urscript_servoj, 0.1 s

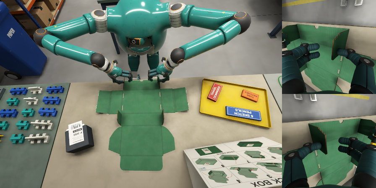R joints 117 79 -88 129 106 -51 -20, 402 -88 67, -1 46 -89, -1 89 46, 40, tips 0 -27 131, 12 30 131, -12 30 131. L joints 119 80 -91 130 107 -50 -21, 403 95 67, 0 -45 -89, 0 89 -45, 41, tips 0 28 131, 12 -30 131, -12 -30 131. Torso joints 384. Base. Camera 863 71 785, -45 -8 -89, -1 100 -9
servoj([2.0431, 1.3783, -1.5428, 2.2561, 1.8548, -0.8890, -0.3511]) # right
rq_move(174) # right
set_thumb([0.000, -0.027, 0.131]) # right
set_index([0.012, 0.030, 0.131]) # right
set_middle([-0.012, 0.030, 0.131]) # right
servoj([2.0770, 1.3982, -1.5830, 2.2630, 1.8625, -0.8792, -0.3613]) # left
rq_move(172) # left
set_thumb([0.000, 0.028, 0.131]) # left
set_index([0.012, -0.030, 0.131]) # left
set_middle([-0.012, -0.030, 0.131]) # left
set_torso([0.384])
set_base([0.000, 0.000, 0.0000])

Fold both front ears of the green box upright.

servoj([1.9897, 1.3486, -1.5649, 2.2521, 1.8258, -0.7598, -0.3629]) # right
rq_move(161) # right
set_thumb([0.000, -0.034, 0.132]) # right
servoj([2.0175, 1.3690, -1.5985, 2.2605, 1.8307, -0.7501, -0.3707]) # left
rq_move(161) # left
set_thumb([0.000, 0.034, 0.132]) # left
set_torso([0.385])
